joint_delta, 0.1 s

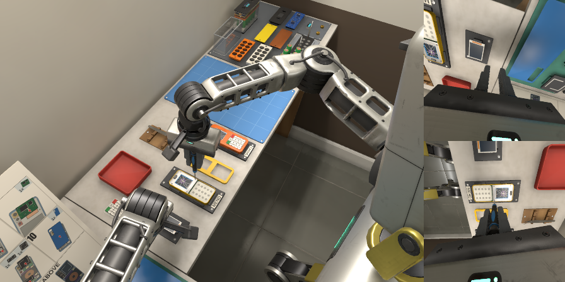R joints 100 13 -92 82 -80 91 -44, 463 -8 109, 0 0 -100, 93 38 0, 16. L joints 114 49 -117 118 91 -67 80, 426 178 61, 20 -7 -98, -22 97 -11, 20. Torso joints 304. Base. Camera 160 307 759, 38 -48 -79, -76 -65 3

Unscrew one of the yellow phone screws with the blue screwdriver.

R486501514501485510197484 L500500500499501500499500 B500500500
